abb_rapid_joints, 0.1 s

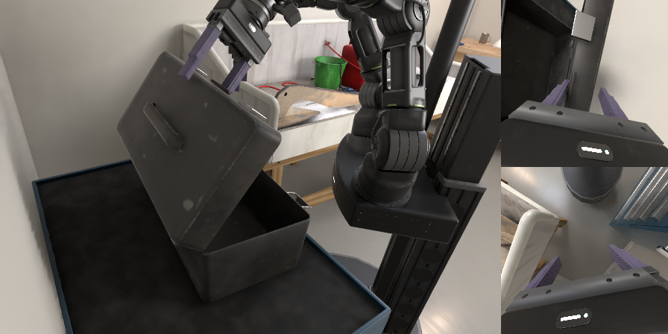R joints -27 26 -25 78 -10 80 6, 549 -198 108, 0 0 -100, 0 100 0, 110. L joints -82 46 -123 95 4 53 -77, 480 451 303, 37 64 -68, 54 45 71, 68. Torso joints 541. Camera 303 996 498, 13 -84 -52, -98 -19 7
T_ROB_R: MoveAbsJ [-27.4,26.0,-24.9,78.3,-9.5,79.6,6.4], vmax, fine, tool0;
T_ROB_R: g_MoveTo 110.0;
T_ROB_L: MoveAbsJ [-82.5,45.5,-122.7,95.5,3.7,52.6,-77.5], vmax, fine, tool0;
T_ROB_L: g_MoveTo 67.8;
Set_torso [540.6];

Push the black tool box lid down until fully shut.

T_ROB_R: MoveAbsJ [-27.4,26.0,-24.9,78.4,-9.5,79.5,6.4], vmax, fine, tool0;
T_ROB_L: MoveAbsJ [-88.6,57.6,-126.3,110.2,3.9,42.9,-72.0], vmax, fine, tool0;
T_ROB_L: g_MoveTo 67.7;
